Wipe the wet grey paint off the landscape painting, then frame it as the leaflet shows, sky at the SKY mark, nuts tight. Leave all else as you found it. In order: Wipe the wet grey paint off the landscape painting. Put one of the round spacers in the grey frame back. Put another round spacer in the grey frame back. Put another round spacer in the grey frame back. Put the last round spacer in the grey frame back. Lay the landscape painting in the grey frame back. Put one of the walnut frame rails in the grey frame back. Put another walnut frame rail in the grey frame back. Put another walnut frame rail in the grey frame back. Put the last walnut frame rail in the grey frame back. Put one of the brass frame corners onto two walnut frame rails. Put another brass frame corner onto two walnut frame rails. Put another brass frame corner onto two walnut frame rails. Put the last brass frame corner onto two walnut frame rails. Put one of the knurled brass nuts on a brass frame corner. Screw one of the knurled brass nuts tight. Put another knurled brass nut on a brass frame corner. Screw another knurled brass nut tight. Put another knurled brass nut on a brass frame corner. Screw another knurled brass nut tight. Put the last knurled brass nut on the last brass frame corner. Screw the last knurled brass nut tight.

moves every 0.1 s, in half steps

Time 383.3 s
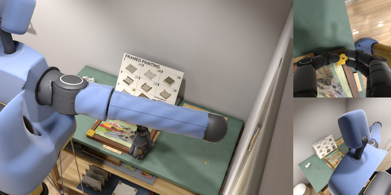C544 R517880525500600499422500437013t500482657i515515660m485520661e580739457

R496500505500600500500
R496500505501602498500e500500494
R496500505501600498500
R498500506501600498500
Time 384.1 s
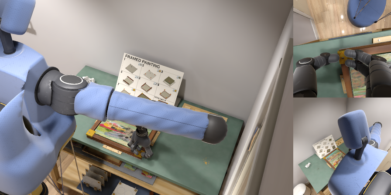C544 R516880525500600500428500569013t500481658i515515660m485519661e579740455

R501500504501602498500e499498496
R501500504501600498500
R501500504501600498500
R501500504500602500500
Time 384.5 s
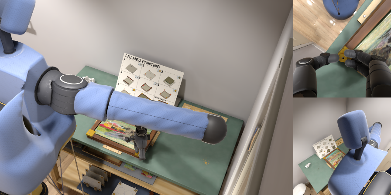C544 R516880525500600500491500600013t500481658i515514659m485519661e579740455

R501500504500602500500
R501500503501600498500e500498494
R499500502501592498500
R500500500500576500500i500501501
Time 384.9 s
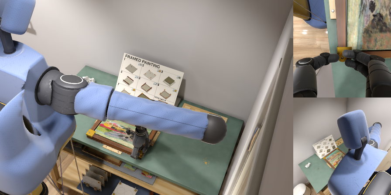C544 R515879526500600500558500582011t500481658i515510657m485519660e579741456

R501502498500552500500
R503502499500526500500i500504502m500491495
hold
hold
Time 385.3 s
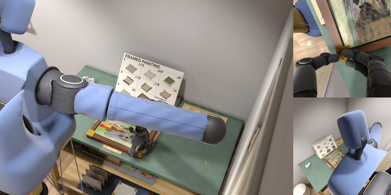C544 R515879526500600500575500566010t500481657i515509657m485520661e579741455

Rt500505498i500504502m500491495
Rt500502499i500502501m500496498
Rt500499500i500501500m500501500
Rt500498500i500502500m500502500
Rt500497500i500504500m500504500
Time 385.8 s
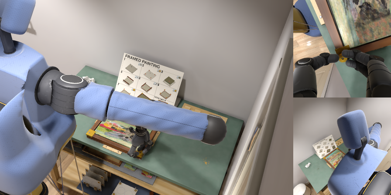C544 R515880526500600500575500566012t500480657i515508656m485521661e579741455

Rt500495501i500506501m500505500
Ri500507502m500502500
Rt500498500i500507502
Ri500508503m500499500
Ri500508503
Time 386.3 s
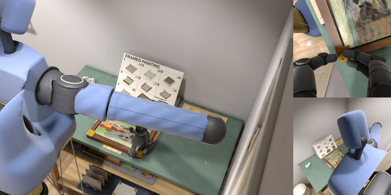C544 R515880526500600500575500566019t500476657i515511655m485524660e579741455

hold
Ri500507503
Rt500500501i500506502
R496496499501484498500m500499500
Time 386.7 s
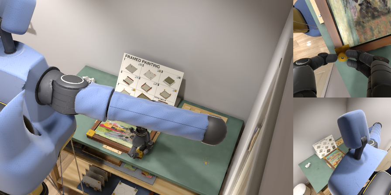C544 R516880525500600500575500566022t500476657i515519658m485524660e579741455

R496496499501462498500i500503502
R498496499500436500500e499492496
R498496499500416500500i500501501
R500498500500406500500
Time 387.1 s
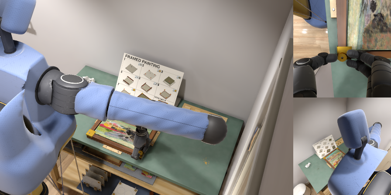C544 R516880526500600500542500591024t500476658i515522660m485523660e579740455

R499500497500404500500i500501500
R501498498500402500500e500492494
R500496500500402500500
R500496500500402500500
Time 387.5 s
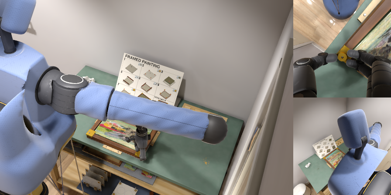C544 R516880525500600500481500598024t500476658i515522660m485523660e579740455

R500498500500404500500
R500498500500404500500e501492498
R497498501500402500500
R497496503500402500500
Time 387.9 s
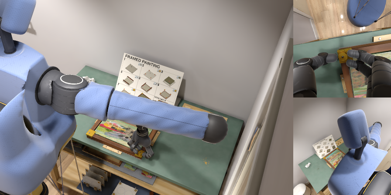C544 R517880526500600500417500555024t500476658i515523660m485523660e579739456

R497496501500402500500
R499498502500404500500
R497498501500402500500e502492501
R496498501500402500500
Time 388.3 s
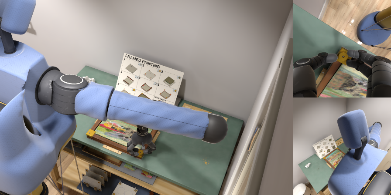C544 R517880526500600500401500487024t500476658i515523660m485523660e579739456

R497496503500404500500
R496498501500402500500
R496498501500402500500
R496498501500402500500e501494503
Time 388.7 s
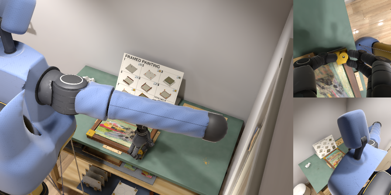C544 R517880526500600500433500426024t500476658i515523660m485523660e580739457

R496496501500402500500
R495496502500404500500
R494498500500404500500
R494498500502402501500e499494496
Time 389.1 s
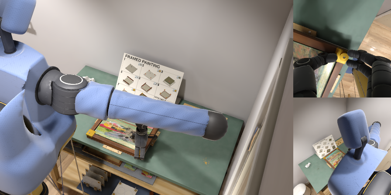C544 R516880527500600499497499400024t500476658i515523660m485523660e580739459

R494496498502402501500
R496496499500402500500
R495498496500404500500
R494498498500402500500e501494496
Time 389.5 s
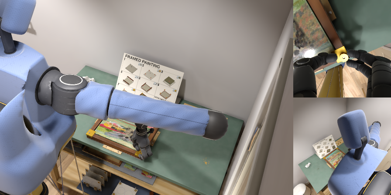C544 R516880526500600500563500422024t500476658i515523660m485523660e580738459

R496498499500402500500
R496496499500400500500
R497496497500404500500
R497496497500422500500
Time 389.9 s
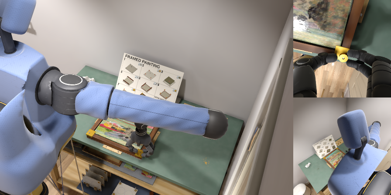C544 R516880526500600500598500482024t500476658i515523660m485523660e580738459

R497498497500444500500t500505500i500495500m500495499e500494494
R496498499500470500500m500495500
Ri500495500m500495500
Rt500503500i500495500m500499500
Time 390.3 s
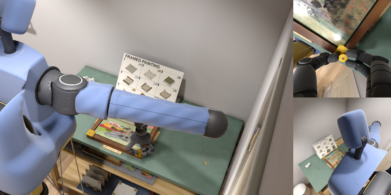C544 R516880526500600500600500509016t500480658i515518660m485520661e580737460

R498498499500500500500t500498500i500495500m500500499
Ri500495500
Ri500495500
Rt500503499i500498499m500498499
Rt500507497i500496497m500494498
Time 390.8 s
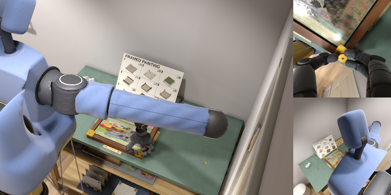C544 R516880526500600500600500509015t500479658i515513661m485520660e580737459

Rt500511495i500493495m500491496
R496498499500504500500
R496498499500518500500i500492496
R496496499500538500500m500491496
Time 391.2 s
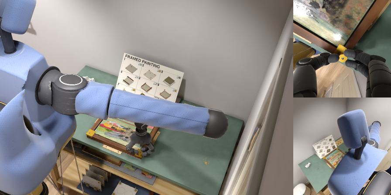C544 R516880526500600500600500504013t500481658i515513660m485520660e580737459

R496498501500558500500t500510495i500491495m500489495
R496498499500572500500t500511494i500491494m500487494
R498498499501584498500t500512494i500491494m500485493e500498494
R496498499501590498500i500493496
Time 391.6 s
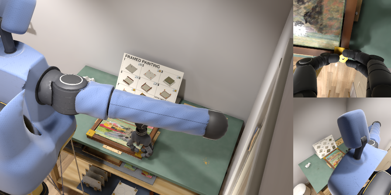C544 R516880527500600500590500457010t500482657i515508657m485521661e580738459

R496498501500588500500t500513494i500496499m500483492
R497498501500582500500t500512494i500500502m500482491
R496500499500570500500
R497500497500552500500m500479489e498498493
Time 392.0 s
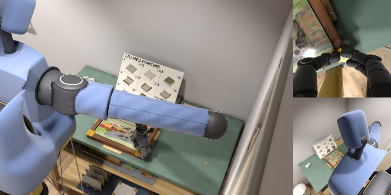C544 R516879527500600500553500415006t500485657i515504656m485523662e580738459

R495500496500530500500
Rt500512494i500502503m500477488
hold
hold
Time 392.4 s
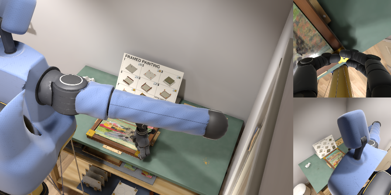C544 R516879527500600500542500409005t500485657i515502656m485523662e580738459

R496498499t500509495m500483491
R497492501t500503499i500500501m500494498
R501476503t500499500i500501500m500501500
R508456507500504500500t500498499i500503499m500502499
R524450515500512500500t500496499i500504499m500504499
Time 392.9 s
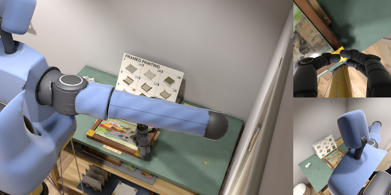C544 R517875528500600500541500409006t500484657i515503656m485523662e580736457

R543458524500520500500t500490500i500517501m500508499
R571468538498532499500t500487502i500517502m500510499
R591474547498540499500i500518503m500505499
R595482551501542498500i500513503m500500499e499482496
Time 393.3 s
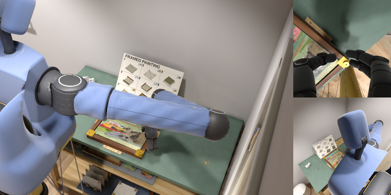C544 R531868535499600499521500402031t500472659i515520658m485532661e580732454

R583488542501538498500m500497499
R559492532501528498500
R539494520501518498500
R538496520501518498500i500501500
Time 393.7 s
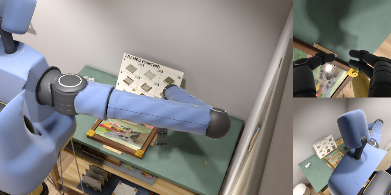C544 R545867542499600500499500400036t500470659i515528660m485529660e580730454

R546496525501522498500
R563498533500528500500
R573498539500532500500
R564496534501530498500
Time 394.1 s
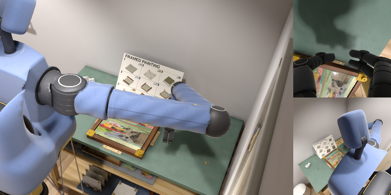C544 R558867549499600500480500402036t500470659i515528660m485529660e580730457

R548496526501522498500
R538496520501518498500e502496518
R539496520501520498500
R557496531501526498500
